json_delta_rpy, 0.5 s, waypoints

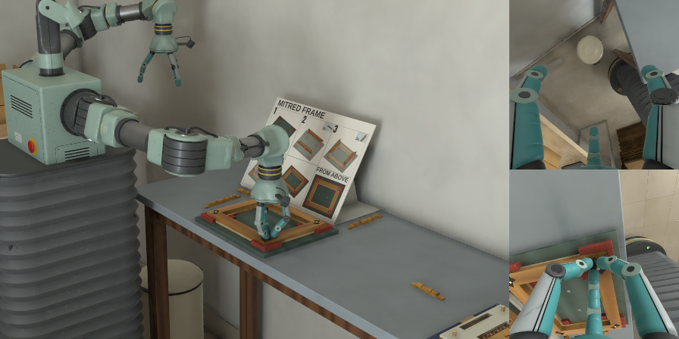R 345 -540 49, 0 0 -100, -72 69 0, 7, tips 0 -11 146, 11 6 146, -10 5 147. L 521 242 291, 0 0 -100, 0 -100 0, 142, tips 0 82 147, 71 -41 147, -71 -41 147. Base. Camera -767 -1906 816, 58 75 -32, 79 -61 1

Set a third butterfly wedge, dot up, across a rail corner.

{"right": {"position": {"x": 0.0, "y": 0.0, "z": -4.0}, "rotation": {"roll": 0.1, "pitch": -0.3, "yaw": 0.1}, "grip": 0.00, "thumb": {"thumb_x": 0.0, "thumb_y": 0.5, "thumb_z": -0.5}, "index": {"index_x": -2.6, "index_y": -0.3, "index_z": -1.2}, "middle": {"middle_x": 2.2, "middle_y": -1.0, "middle_z": -1.2}}, "left": {"position": {"x": 0.0, "y": -0.3, "z": 0.0}, "rotation": {"roll": 0.0, "pitch": -0.1, "yaw": 0.0}}}
